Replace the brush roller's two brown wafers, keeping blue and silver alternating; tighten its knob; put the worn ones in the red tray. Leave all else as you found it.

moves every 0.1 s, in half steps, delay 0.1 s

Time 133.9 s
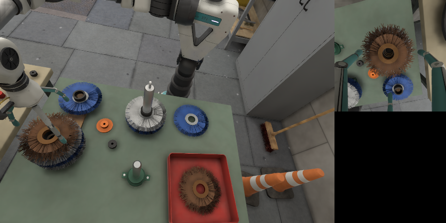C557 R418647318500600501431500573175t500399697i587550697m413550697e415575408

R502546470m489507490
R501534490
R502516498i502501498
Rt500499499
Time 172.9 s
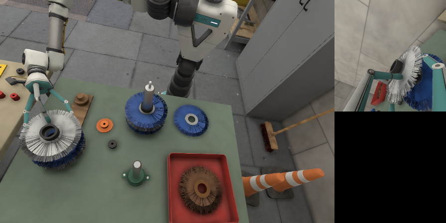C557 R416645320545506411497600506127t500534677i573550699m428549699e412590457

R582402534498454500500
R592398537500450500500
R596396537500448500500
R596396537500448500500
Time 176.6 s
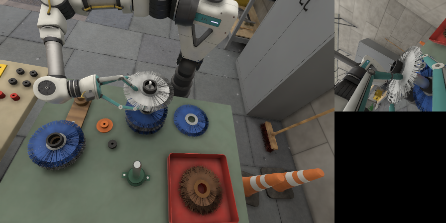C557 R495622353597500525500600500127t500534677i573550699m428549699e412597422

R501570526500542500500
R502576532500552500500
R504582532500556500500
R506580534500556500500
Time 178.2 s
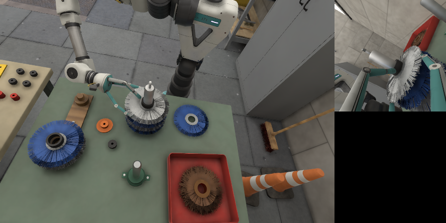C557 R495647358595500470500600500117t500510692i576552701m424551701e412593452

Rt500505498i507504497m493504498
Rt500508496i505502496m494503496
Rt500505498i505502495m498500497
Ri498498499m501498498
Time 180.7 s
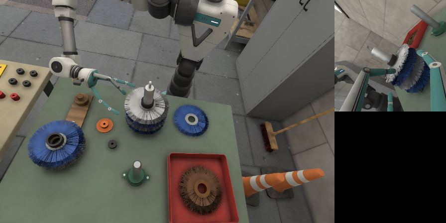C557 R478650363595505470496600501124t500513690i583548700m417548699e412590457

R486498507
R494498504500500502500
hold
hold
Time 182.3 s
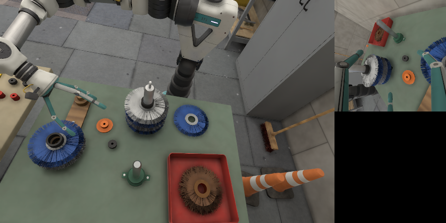C557 R449644330571568481435574518175t500400698i586550698m415549698e410592433

Rt500484489i515509488m485509488
R498498498502502506500i510506491e500492496
R485500483507510518500
R468502466512520535500
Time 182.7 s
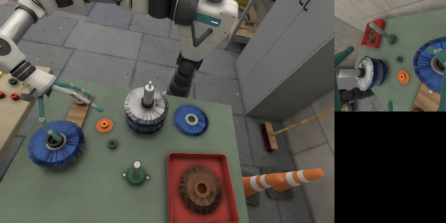C557 R447645327566573480431569522175t500382686i601559685m398559685e410591431

R452506456518530545500
R444512455522534549500
R440516459524536549500
R440520461526538549500
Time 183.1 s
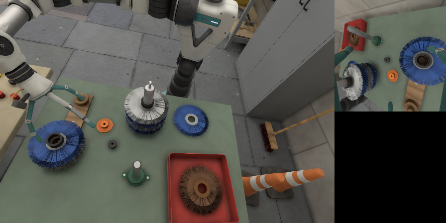C557 R437647320543588479422548540175t500382685i602559684m398559684e411588426

R438522461528538547500
R440528463530538546500
R442544463530536542500
R450560465528532535500
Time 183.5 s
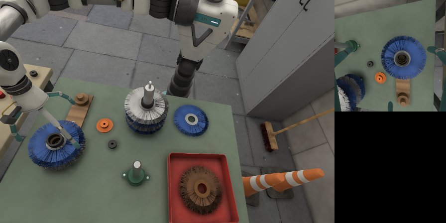C557 R425653314515598489424519562175t500382685i602559684m398559684e413584414

R465578476521522525500e526504423
R481584485513512517500
R494578496506506508500
R500562498
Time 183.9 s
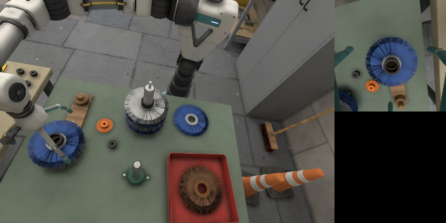C557 R418666311501600500431501572175t500382685i602559684m398559684e417584401

R502540500
hold
hold
hold
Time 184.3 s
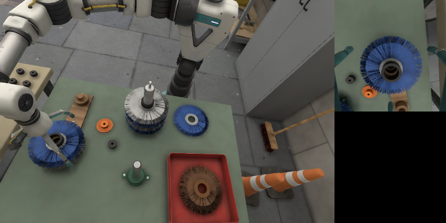C557 R418673310500600500431500573175t500382685i602559684m398559684e418587399

hold
R504510504t500503501i497498503m503498502
R504522508t500505503i495497505m505497504
R504526508t500505503
R502522506t500504503i496497504m503498503
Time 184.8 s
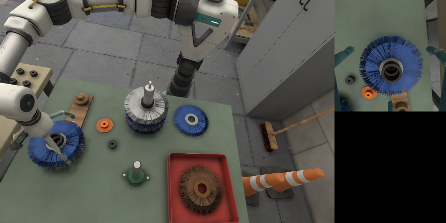C557 R418675310500600500431500573175t500384686i600558687m400558686e418588399

Rt500504504i495497504m503498503
Rt500504503i495497504m503498503
Rt500505504i495498504m503498504
Rt500506504i496498503m503498503
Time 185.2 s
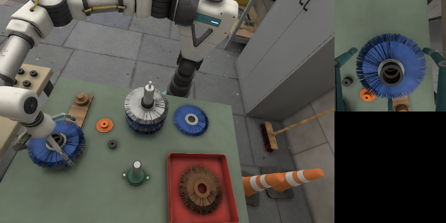C557 R418678311500600500431500573175t500390691i594554692m404555690e418589400

Ri496497503m504497503
Rt500506503i495497503m506497504
Rt500506503i500499500
Rt500501500i499500500m501500500
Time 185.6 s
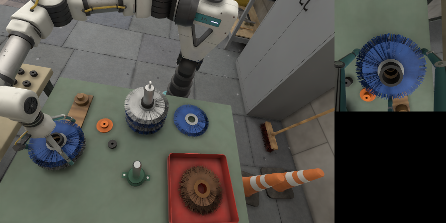C557 R418678311500600500431500573175t500396695i590552695m408553694e418589400

Rt500507503i488493505m511494504
Rt500516505i476486509m521487507
Rt500523507i468482510m529483509
Rt500522506i470483509
R504496502
R504492502
R502484502m528483509
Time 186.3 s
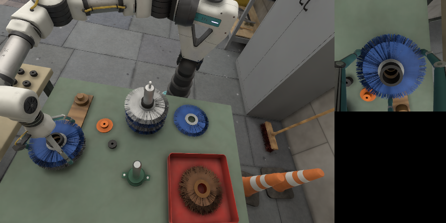C557 R418677311500600500431500573175t500400696i588551696m411552695e418589400

R502474502
R508460502
R516446509
R533434518
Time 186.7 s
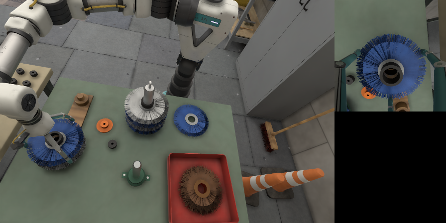C557 R418674311500600500431500573175t500400696i588552696m411552695e417588400

R553424529
R576414540
R596404549
R607398553
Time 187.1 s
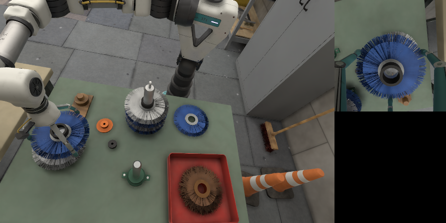C557 R427662316500600499431500573175t500400696i588552696m411552695e416584404

R611394558
R613392560e497468516
R613390560e499462512
R615390560i471482509m529484509
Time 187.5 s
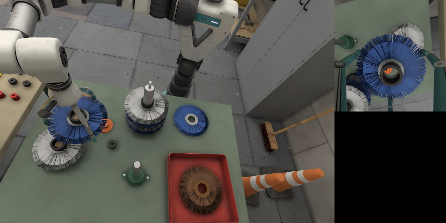C557 R445645325500600499431500573175t500400696i588552696m411552695e415579409

R613392558
R615394558
R615394560
R621406564
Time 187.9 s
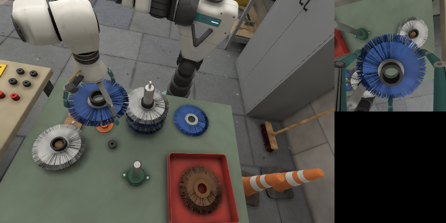C557 R464627334500600499431500573175t500400697i588551696m411552695e416572408

R629422567e520458469
R633444569e522460465
R633468569e524464461
R621488564
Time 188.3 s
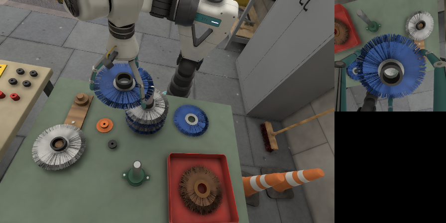C557 R484615345499600499431500573175t500400697i588551696m411552695e419565402

R603502555
R578522542
R555544529
R533558518
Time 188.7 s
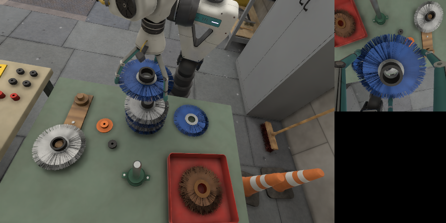C557 R500617353499600500431500573175t500400697i588551696m411552695e424561394

R518558509
R508544504
Rt500519506i470483509
R502508502
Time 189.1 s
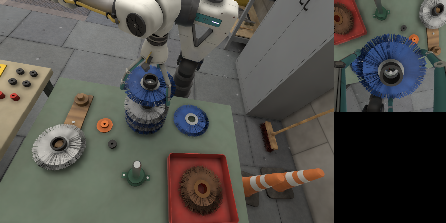C557 R503626355500600500431500573175t500400697i588551696m411552695e424564392

hold
hold
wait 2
R502506500
R504516500
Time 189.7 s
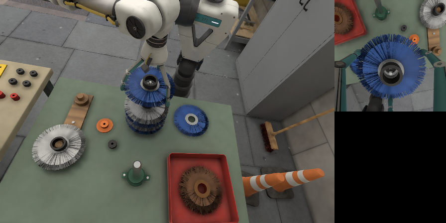C557 R503627355500600500431500573175t500400697i588551696m411552695e424565392

R504526500e494510506
R504530500e496508506
R502532500e492512508
R502536502
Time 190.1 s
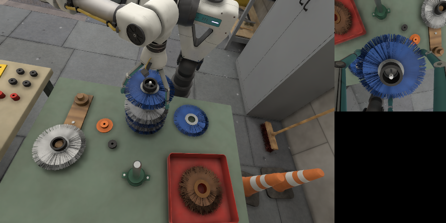C557 R503631354500600500431500573175t500400697i588551696m411552695e424566392

R502546502
R502558502
R504564502
R502564502
